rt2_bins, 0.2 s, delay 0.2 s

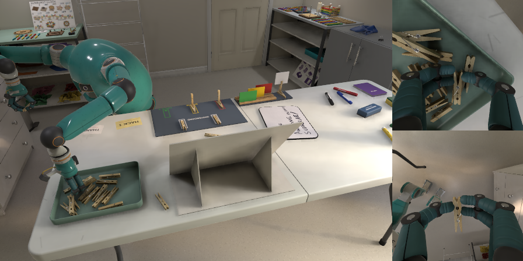R 424 -129 810, 1 -1 -100, 62 -78 1, 9, tips 0 -14 129, 12 12 130, -12 12 131. L 577 506 751, 0 0 -100, -12 -99 0, 10, tips 0 15 128, 12 -12 130, -12 -12 130. Base. Camera 844 1263 1451, -66 -49 -57, -58 81 -3

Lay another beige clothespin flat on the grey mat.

0 128 128 129 130 128 119 255 128 128 128 128 128 128 128 128 128 128 128 131 128 128 128 255 128 128 128 128 128 128 128 128 128 128 128 128
